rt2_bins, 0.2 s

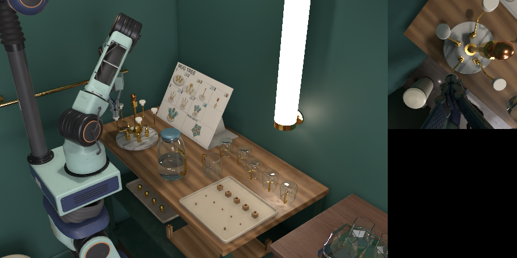R 338 401 979, 0 1 -100, 84 -54 0, 0. Base. Camera -392 -1197 1894, 51 70 -51, 80 -59 -2

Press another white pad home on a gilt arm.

0 127 128 131 128 128 128 255 128 128 128
